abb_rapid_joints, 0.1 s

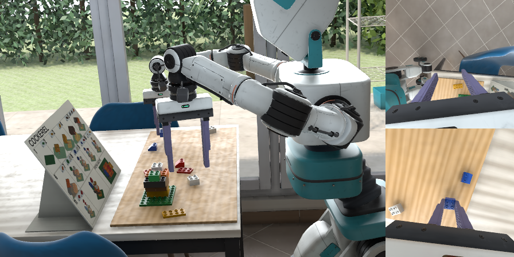R joints 105 56 -112 55 -78 87 -95, 532 -524 49, 0 0 -100, 100 4 0, 31. L joints 126 53 -100 99 -66 105 -34, 424 280 220, 0 0 -100, 99 16 0, 76. Torso joints 227. Base. Camera 387 1606 733, 1 -95 -30, -100 1 -7
T_ROB_R: MoveAbsJ [105.2,56.3,-112.1,55.2,-77.7,87.0,-95.2], vmax, fine, tool0;
T_ROB_R: g_MoveTo 30.7;
T_ROB_L: MoveAbsJ [126.1,53.3,-100.3,98.9,-65.6,105.2,-33.8], vmax, fine, tool0;
T_ROB_L: g_MoveTo 75.5;
Set_torso [226.9];
Set_base [0.0,0.0,0.0];

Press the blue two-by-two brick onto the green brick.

T_ROB_R: MoveAbsJ [107.8,56.1,-111.1,63.7,-78.3,88.7,-86.0], vmax, fine, tool0;
T_ROB_R: g_MoveTo 21.1;
